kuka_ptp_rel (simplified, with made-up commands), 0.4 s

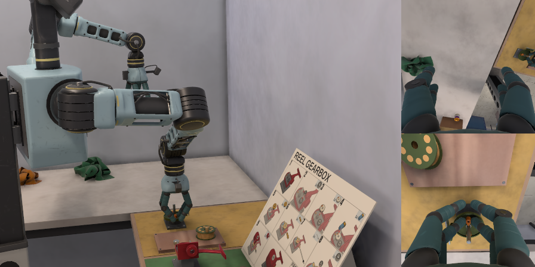R joints 87 4 -120 87 -92 59 99, 401 29 44, 0 0 -100, -97 25 0, 7, tips 19 -12 131, 19 12 131, -19 12 131, -19 -12 131. L joints -10 132 0 103 -50 72 -80, 426 410 330, 0 0 -100, 0 -100 0, 112, tips 19 66 131, 19 -66 131, -19 -66 131, -19 66 131. Torso joints 764. Base. Camera -215 -1522 679, 40 89 -22, 91 -42 -3

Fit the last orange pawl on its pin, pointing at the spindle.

R: PTP_REL {A1 -0.08, A2 -0.01, A3 -0.03, A4 -0.12, A5 -0.02, A6 -0.04, A7 -0.08}
R: GRIP(16.4)
R: SET_thumb({thumb_x 0.0, thumb_y -5.0, thumb_z 0.0})
R: SET_index({index_x 0.0, index_y 4.3, index_z -0.4})
R: SET_middle({middle_x 0.0, middle_y 5.5, middle_z 0.4})
R: SET_ring({ring_x 0.0, ring_y -6.0, ring_z 1.4})
